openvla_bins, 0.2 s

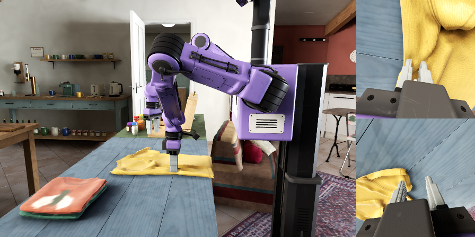R -133 65 1243, -1 98 18, 60 -14 79, 42. L -16 200 960, 0 98 19, 9 -18 98, 17. Base. Camera 1197, 0 -98 -19

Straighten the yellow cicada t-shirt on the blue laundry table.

128 128 128 128 128 128 113 128 127 128 128 128 128 46 128 128 128
